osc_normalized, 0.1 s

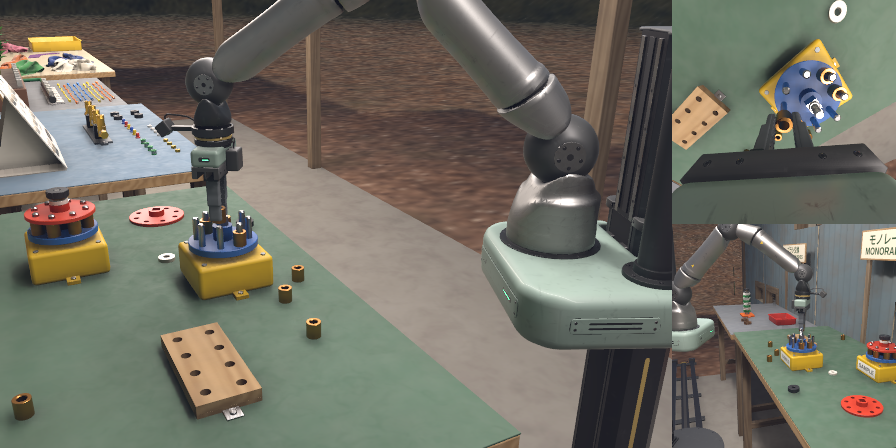R 611 -54 153, 0 0 -100, -15 -99 0, 22. Base. Camera 434 1013 527, -3 -94 -35, -100 3 0

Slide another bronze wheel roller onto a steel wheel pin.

[0.000, 0.005, -0.033, 0.000, 0.000, 0.000, 1.00, 0.000, 0.000, 0.000]
